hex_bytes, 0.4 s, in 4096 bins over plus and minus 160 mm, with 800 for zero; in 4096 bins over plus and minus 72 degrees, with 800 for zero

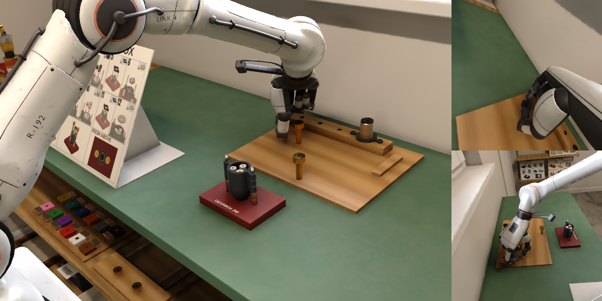R 86 545 1057, -8 100 2, 9 -1 100, 12, tips 24 42 154, 25 89 157, 9 63 90, -14 59 81, -31 59 73. Base. Camera 566, -4 49 87, 100 8 0

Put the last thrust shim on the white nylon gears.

80780A78C800800800FFF8008008008008008008008187F8800800800800800800800800800
